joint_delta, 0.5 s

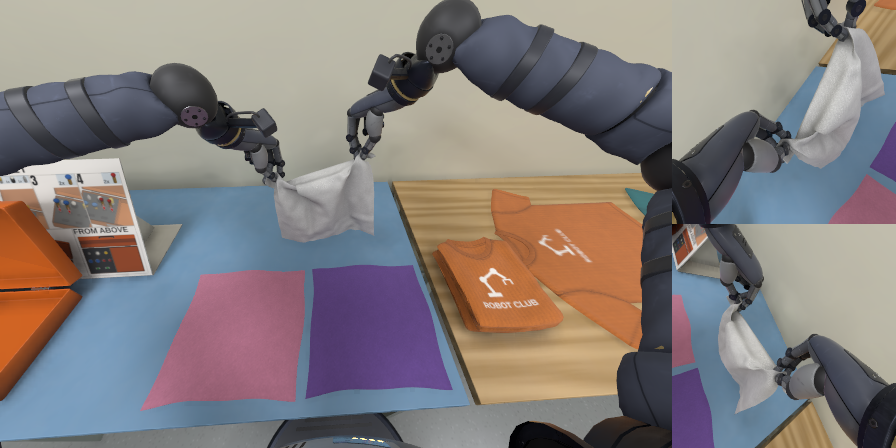R joints 110 38 -86 96 95 -69 22, 558 -82 298, 0 1 -100, 76 64 0, 0, tips 17 45 122, 25 54 125, 7 56 124, -11 43 56, -22 42 51. L joints 113 44 -98 107 83 -65 44, 552 119 243, 0 0 -100, -92 40 0, 0, tips 19 -56 118, 27 -61 127, 5 -41 118, -10 -43 56, -22 -41 51. Torso joints 619. Base. Head -3 46. Camera 131 -4 531, 70 -4 -72, -5 -100 0

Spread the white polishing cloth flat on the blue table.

R486527473554474535527500t505537477i495480490m497481489r500500500l501500500 L497521497562474496546501t502478483i492528488m500505497r499500499l500500500 B500500500
